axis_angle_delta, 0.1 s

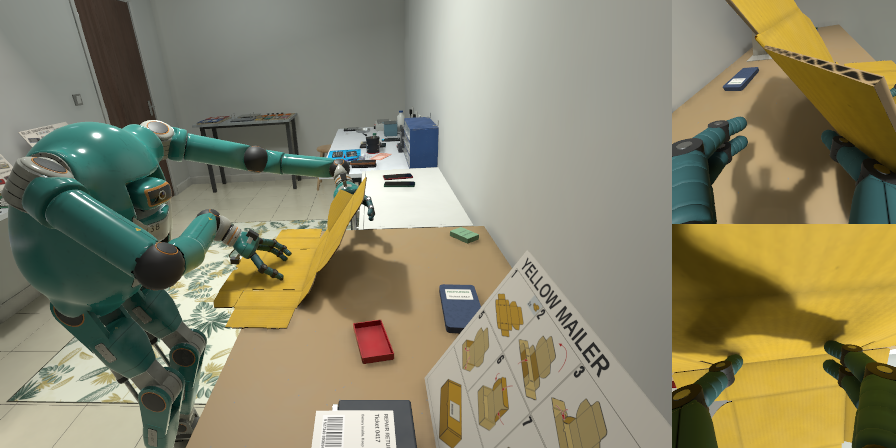R 482 -4 821, 77 9 -63, -5 100 8, 89, tips 0 -54 145, 12 52 147, -12 51 147. L 689 134 899, 24 -87 -44, -96 -17 -21, 82, tips 0 50 146, 12 -48 146, -12 -48 146. Base. Camera 766 -960 1357, -11 91 -39, 99 9 -7

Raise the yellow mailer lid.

right position: 0.0 0.0 -1.1; rotation: 0.01 0.97 0.24 1.1; gripper: 7.4; thumb: 0.0 0.6 0.1; index: 0.0 0.2 0.0; middle: 0.0 0.1 0.0
left position: -2.3 -1.3 0.9; rotation: 0.41 0.04 -0.91 8.8; gripper: 3.9; thumb: 0.0 -2.8 -0.3; index: 0.0 2.5 -0.2; middle: 0.0 2.5 -0.2
